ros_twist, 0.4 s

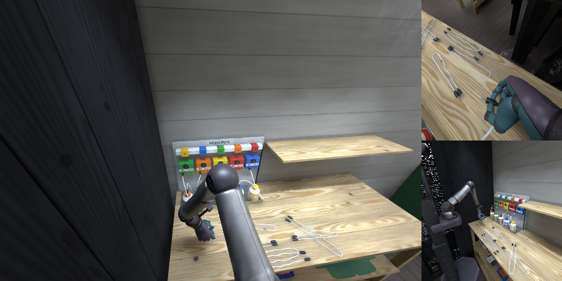R 494 78 119, 58 -36 -74, -82 -32 -48, 1, tips 19 35 107, 18 57 109, 6 45 63, -10 42 56, -22 42 51. Base. Camera 33 143 930, 87 -12 -47, -13 -99 0

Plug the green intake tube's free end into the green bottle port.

twist: {linear: {x: 0.067, y: 0.003, z: 0.059}, angular: {x: 0.41, y: -0.49, z: -0.32}}
gripper: {position: 0.000}
thumb: {thumb_x: 0.000, thumb_y: 0.000, thumb_z: 0.000}
index: {index_x: 0.000, index_y: 0.000, index_z: 0.000}
middle: {middle_x: 0.000, middle_y: 0.000, middle_z: 0.000}
ring: {ring_x: 0.000, ring_y: 0.000, ring_z: 0.000}
little: {little_x: 0.000, little_y: 0.000, little_z: 0.000}
cmd_vel: {linear: {x: 0.000, y: 0.000}, angular: {z: 0.000}}
